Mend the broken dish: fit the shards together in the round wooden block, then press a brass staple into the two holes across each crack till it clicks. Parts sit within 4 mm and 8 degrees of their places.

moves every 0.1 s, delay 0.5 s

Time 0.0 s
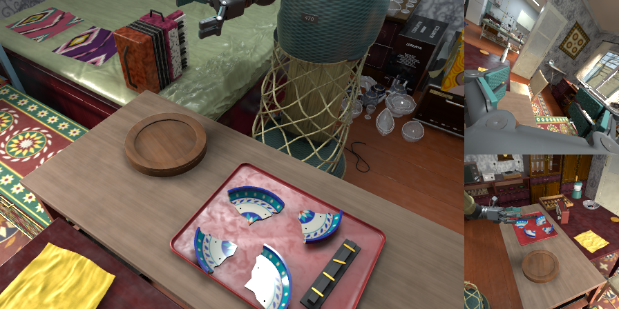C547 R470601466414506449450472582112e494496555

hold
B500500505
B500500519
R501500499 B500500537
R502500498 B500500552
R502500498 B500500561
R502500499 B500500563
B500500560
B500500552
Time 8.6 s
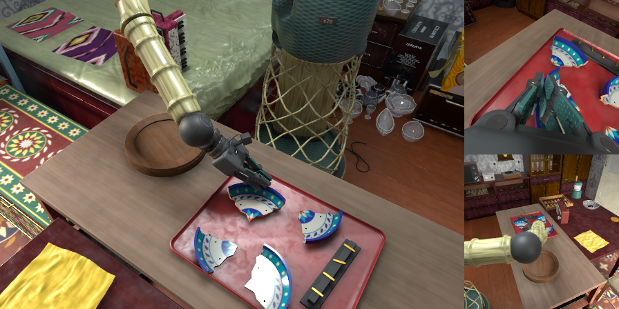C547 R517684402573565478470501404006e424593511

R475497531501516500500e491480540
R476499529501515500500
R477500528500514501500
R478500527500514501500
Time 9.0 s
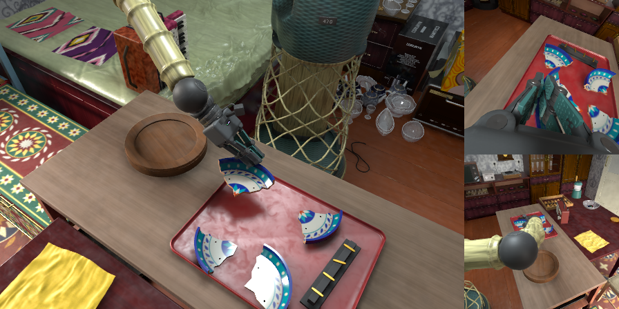C547 R508670413567564462450501413006e416581532

R477500527501515501500
R475500529501516501500
R472500533501517501500
R469501537501518501500
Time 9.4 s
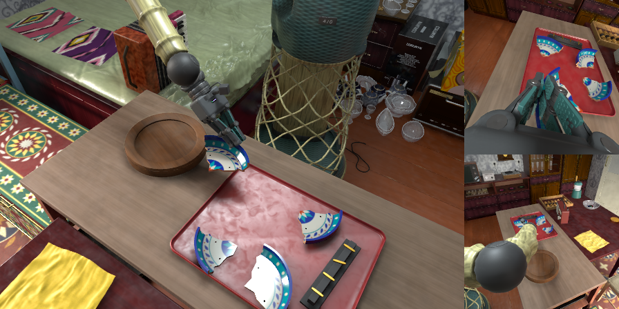C547 R497669426557563448431502428006e413571548

R467503538501517501500
R468506537501515501500e512475522
R475511530500511501500e506487515
R484515519500506501500
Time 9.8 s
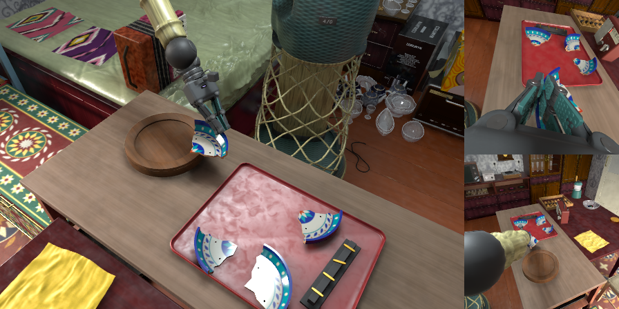C547 R487669439544563436416503446006e418554559

R491515509
R496511503
R499505501
hold
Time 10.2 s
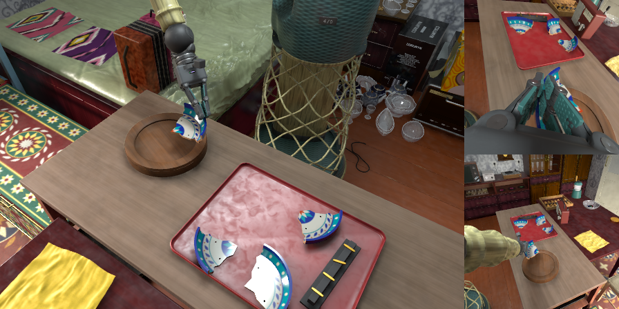C547 R474671456528563428406503467006e421545569

R501500500
hold
hold
hold
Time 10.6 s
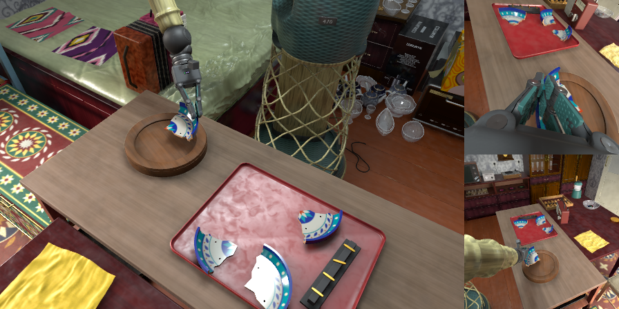C547 R471676459525564427405503470006e420547570

R500502499500501499500
R500506498501501498500
R500509498
R500510499
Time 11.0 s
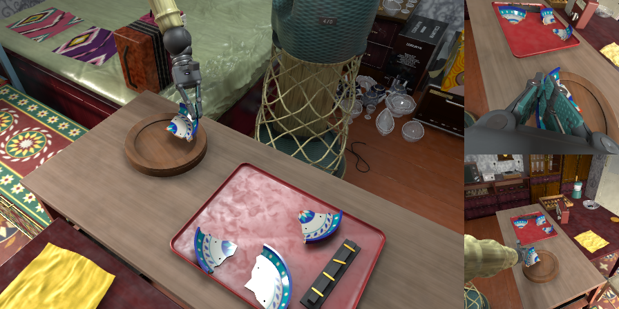C547 R471677459525564427405503470006e420547569

R501511500
R501510501
R500509500
R500507500
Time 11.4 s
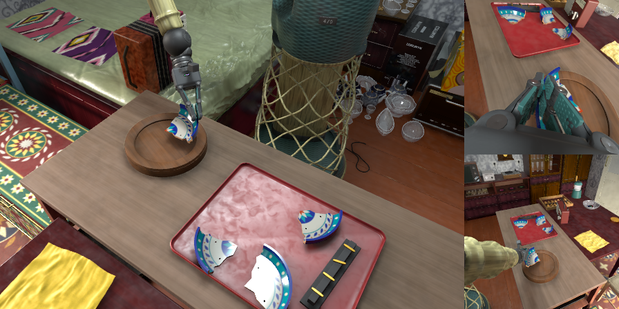C547 R471679459526564428405505471006e418550568

R501505500
R502504501500500501500
R502503501
R502502501
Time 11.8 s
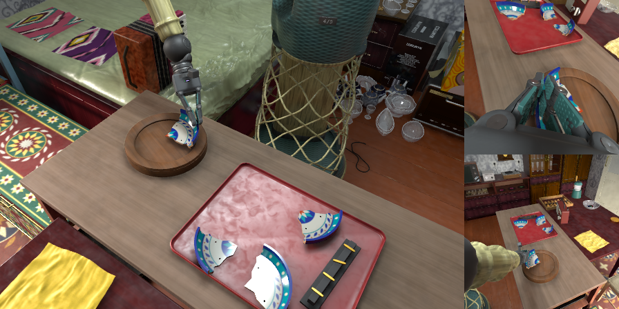C547 R471683459526564428405505471006e416554566

hold
R501500500500500501500
Re503496494
hold
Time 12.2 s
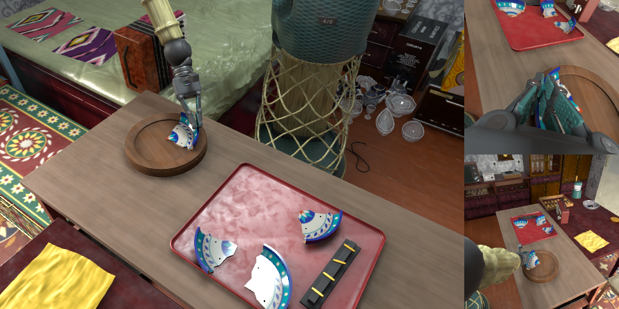C547 R471686459525564427404505471006e416555564

hold
R501500500500500500522
hold
hold
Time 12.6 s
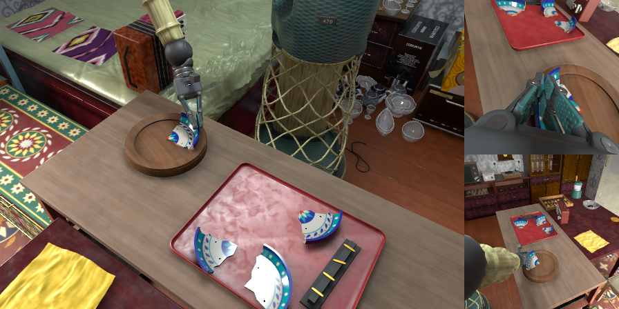C547 R471686459525564427404504471006e417555563

hold
R500499501
R500493500
R501485498
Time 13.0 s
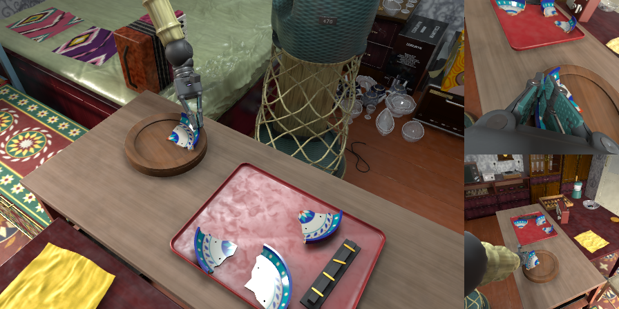C547 R471686459525564427404504471014e417555563

R501478489
R501475478501500501500e515476489
R502480464502499501500e519477472
R503488452503499502500e519485459
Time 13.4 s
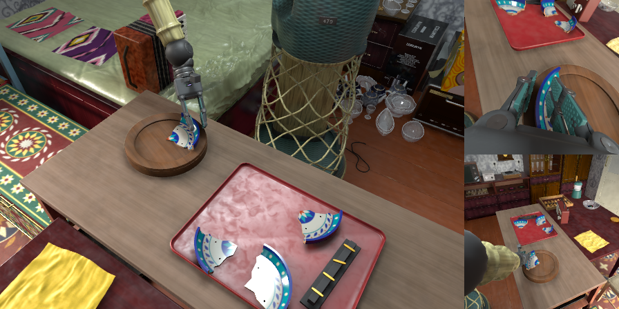C547 R471686459525564427404504471028e417554563

R503495447503499502500e518493454
R503498446503499502500e518497452
R503500446503499502500e517500454
R503500446503499502500e518503455
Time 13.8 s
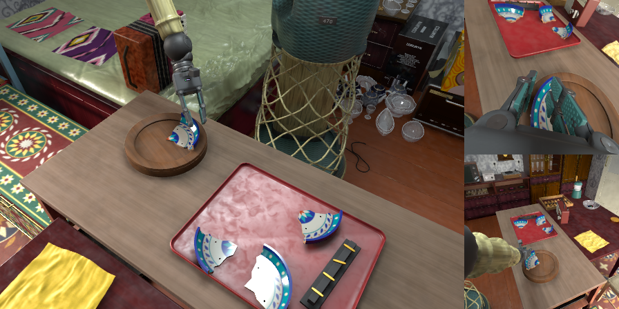C547 R471677452524565428404503471028e423545558

R502500446502499502500e519504457
R502500446502498503500e519506458
R502500446503498503500
R503500446503499502500
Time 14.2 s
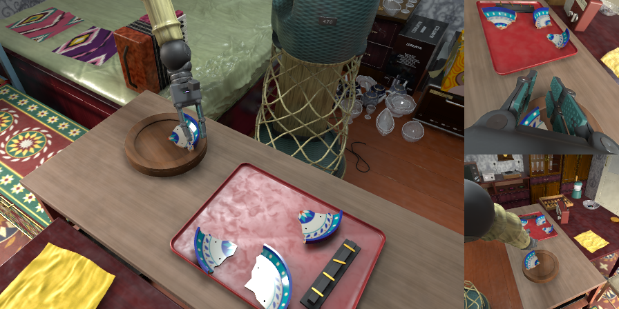C547 R472675429524569432405502469028e431543538

R503500446503499502500
R502501446502499503500
R502501446502499503500
R502501446502499503500e519521465
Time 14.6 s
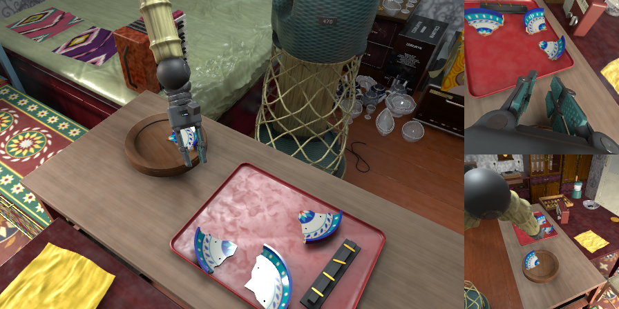C547 R473675405523573436406500467028e439546519

R502504447502499502500
R502508450502499502500
R502513460501500502500
R503517471500500502500
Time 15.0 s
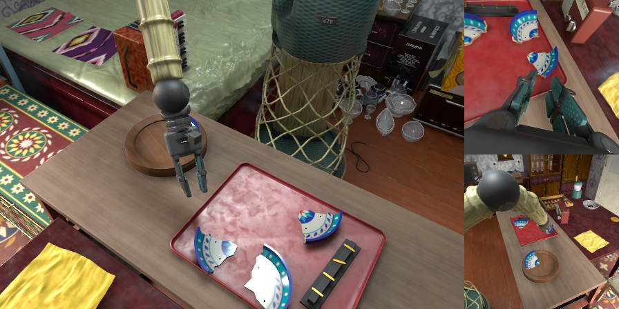C547 R474676381522577440406499465028e448552502

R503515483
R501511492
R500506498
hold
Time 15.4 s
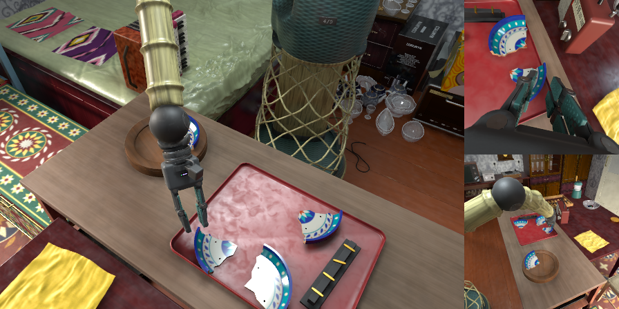C547 R476678359521580444407498463028e455564488

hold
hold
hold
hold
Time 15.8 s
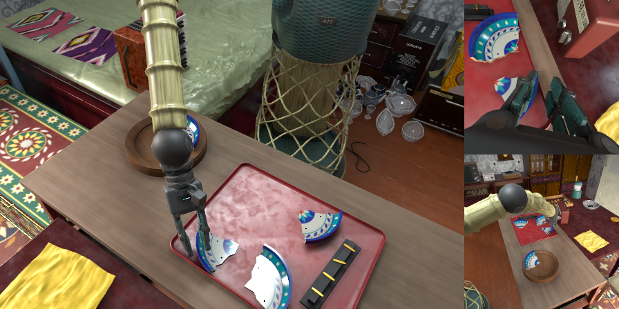C547 R477684352520580444407497463028e458570483

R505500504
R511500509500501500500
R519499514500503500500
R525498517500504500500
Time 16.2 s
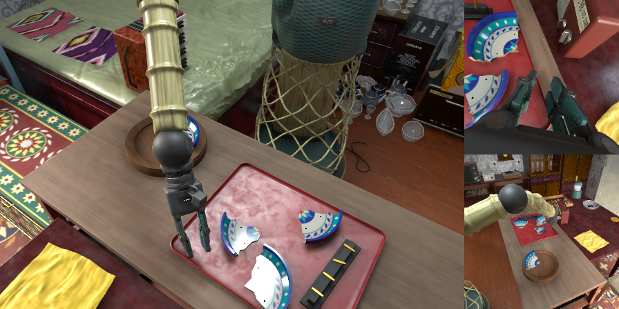C547 R476684352520580444407497463028e458570483

R526499519501505500500
R523499518501504500500e530473495
R517499513500503500500
R510500508
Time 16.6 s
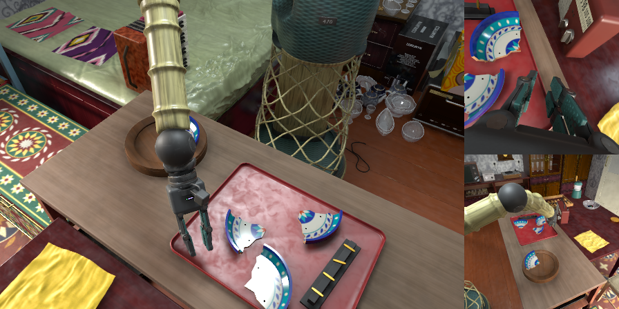C547 R479685355519580443407497464028e461565483

R505500504
hold
hold
hold
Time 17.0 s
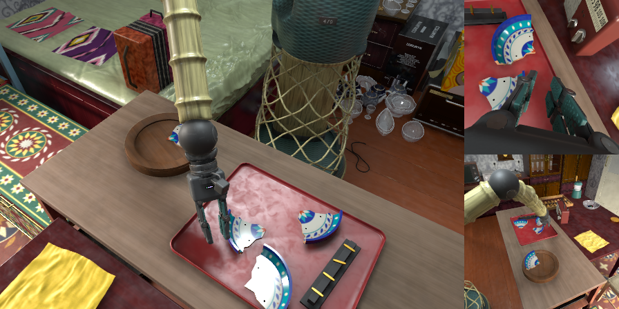C547 R490684362516580443405497470028e472554482

hold
R504503500
R509507500500499501500
R512513500
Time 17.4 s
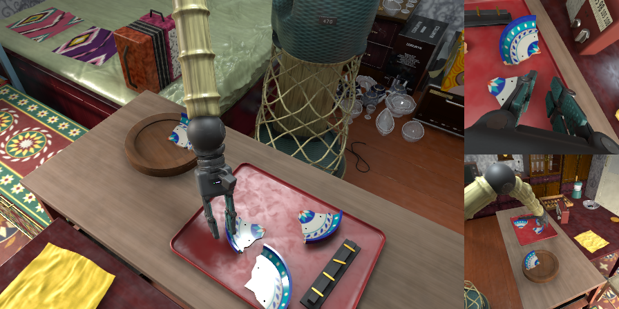C547 R492684364515580442404497471028e473553482

R511516499500498501500
R507515499
R502512500
hold
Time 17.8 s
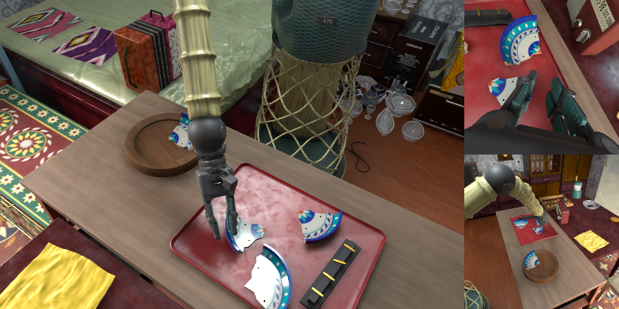C547 R494686364515580442405497470028e474554480

hold
R500499500
hold
hold
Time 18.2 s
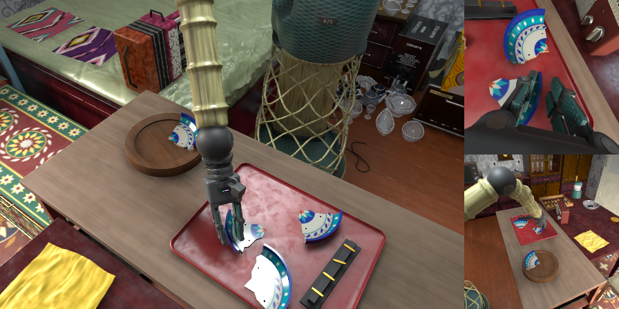C547 R497692363516581443405496469028e476558477

hold
R501499500500500500472
hold
hold
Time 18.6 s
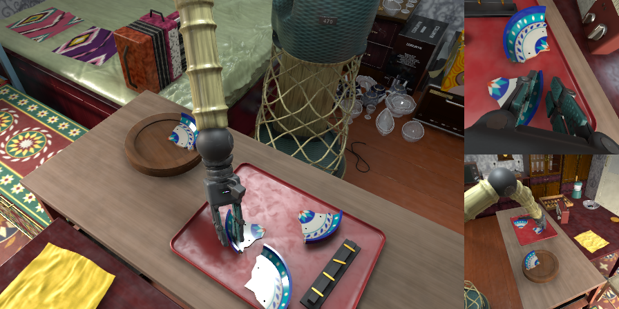C547 R497693363516580443405496469028e475558477

hold
hold
hold
R500496500
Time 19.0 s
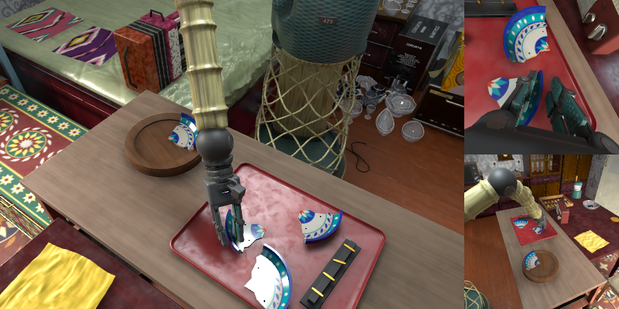C547 R497692363516580443405496469014e475558477

R500490500
R500480501500501500500
R500470502501502500500
R496463509501505500500
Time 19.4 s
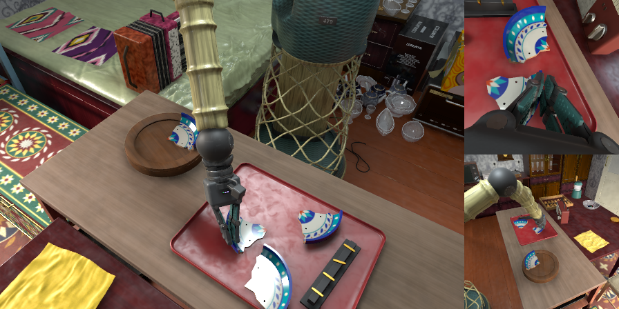C547 R497693363516580443405496469006e476558477

R490461519500510500500
R484466530500513500500
R479475539501515500500
R476486543501517500500
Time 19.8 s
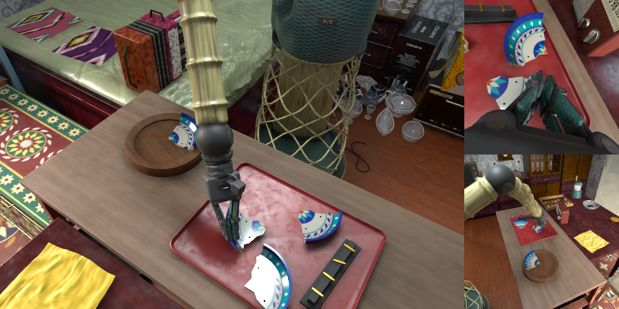C547 R496685364515581443405496470006e477552480

R475494545501518500500e520472516
R475498545501518500500e516477515
R473500547501520500500
R475500546501519500500
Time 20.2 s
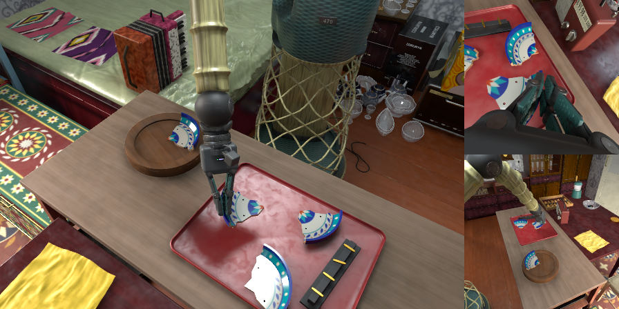C547 R490671376505580441401497487006e485534489

R477500543501518500500e511485511
R477500542500518500500e505487512
R477501542500519499500e504489511
R477501542501519499500e506490510
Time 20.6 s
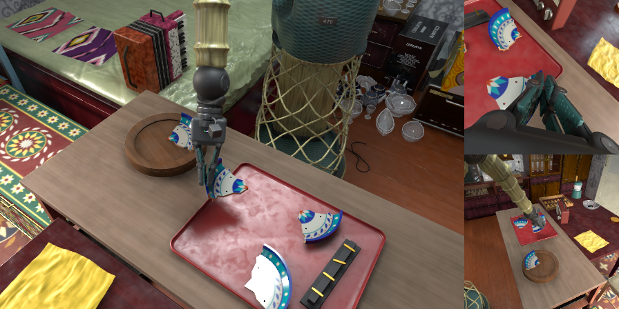C547 R479669395490581442401498514006e492523496

R477500542501519500500e503491510
R478500542500519500500e498492512
R477500543500519500500e499492511
R477501544501518500500e502493508
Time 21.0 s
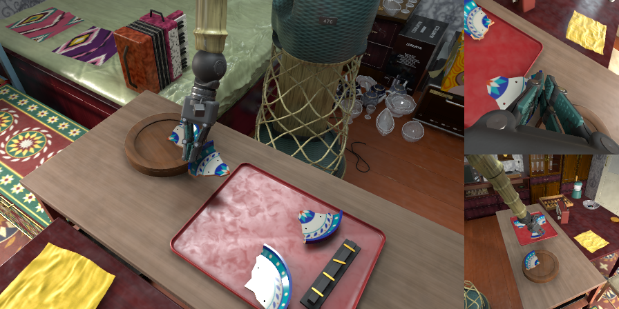C547 R469669414475581446408499540006e493517502

R477500544501518500500e500493509
R476500545500518500500e486495516
R475500547500518499500e482495518
R474501548500518499500e486495516
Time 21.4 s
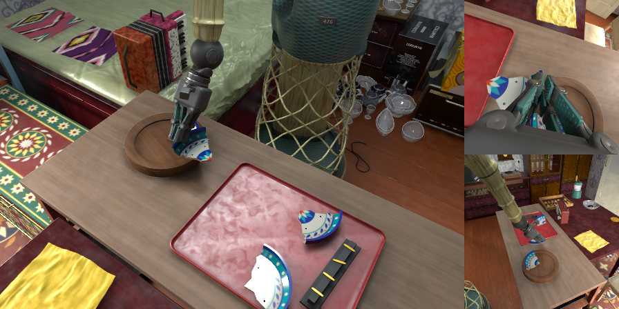C547 R459669432462581455423499564006e492513507

R475501547500517500500
R477503544500516500500
R478506542501514500500
R482511534501510500500
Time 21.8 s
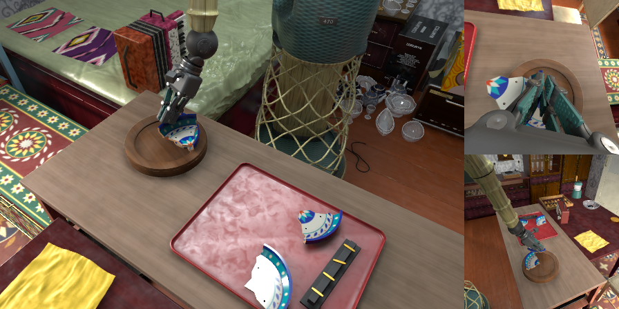C547 R449669452452581466442500582006e486510514

R489515521
R495515511500502501500e471514506
R499510504e474512508
R500505501500500500500e483507506
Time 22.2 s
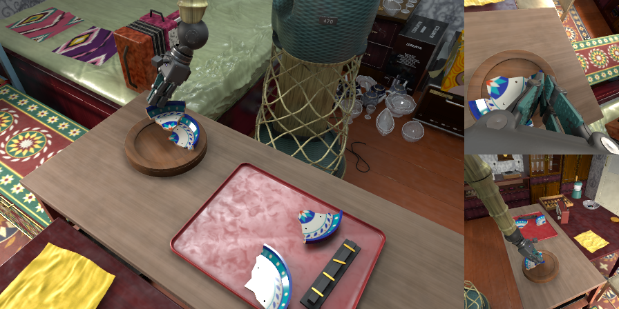C547 R438671471446581478463500593006e479510521

hold
hold
hold
hold
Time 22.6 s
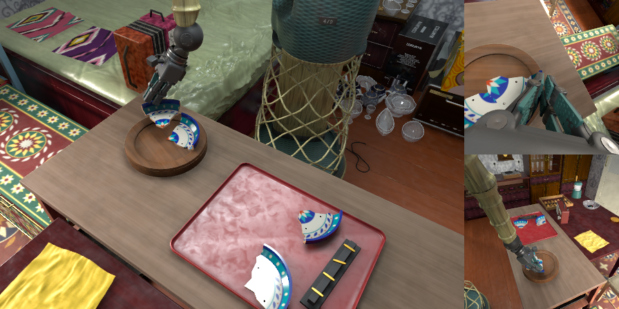C547 R435676477445581481467500595006e468515524

R501503499503498501500
R501507498507497502500
R501510497505498502500
R501511499
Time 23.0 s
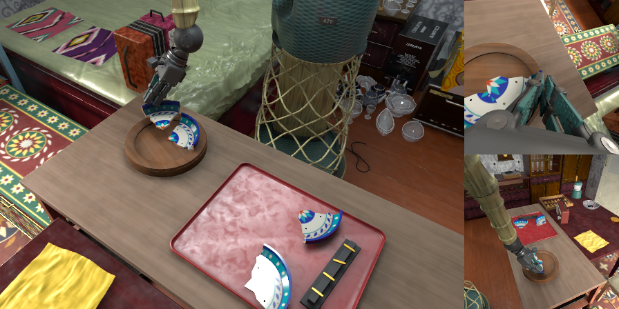C547 R435677477445581481467500594006e466515525

R500511501
R500510501
R501508499
R501506500
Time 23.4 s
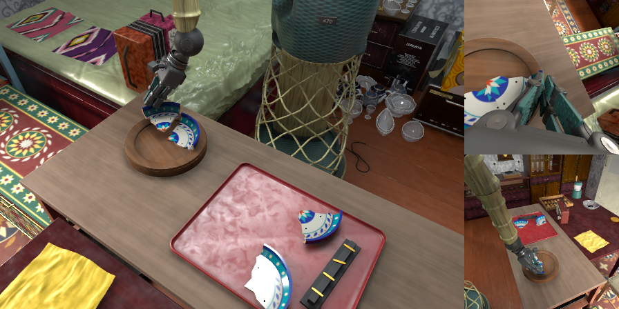C547 R435680476444581485465493593006e470517518

R501504501
R501502500
R502501499
R502500499
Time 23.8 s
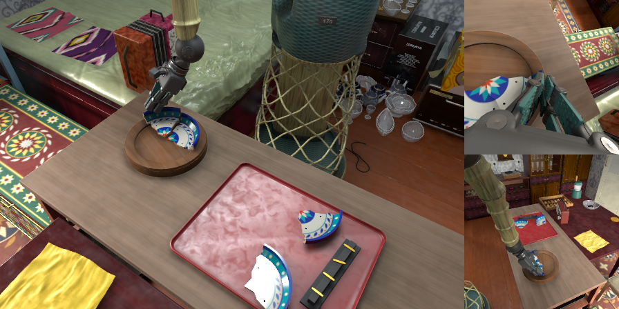C547 R435684476444581484464493593006e466521516

R501501499
R501502500
R501502501
R501501501499500500500e488504508
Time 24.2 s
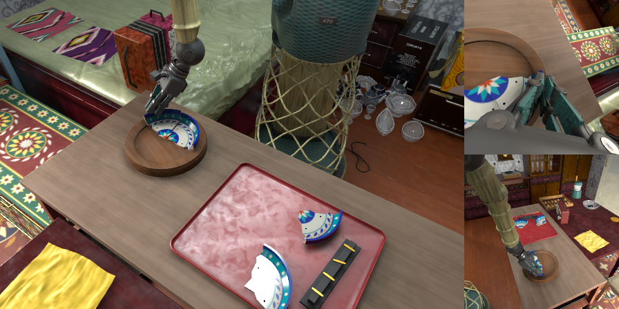C547 R435686476444581484465493593006e465523515

Re488504508
R500500500
hold
hold
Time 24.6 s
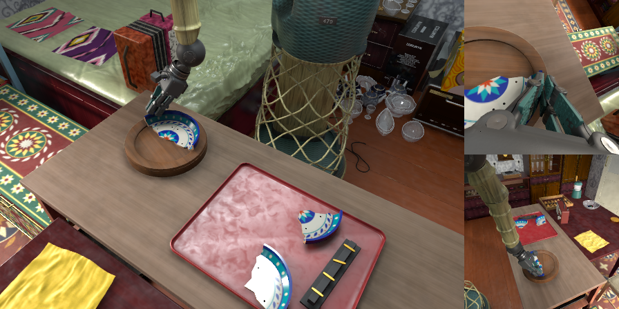C547 R436687476444581484465493593006e464523515

R500500500500500500522
hold
hold
hold
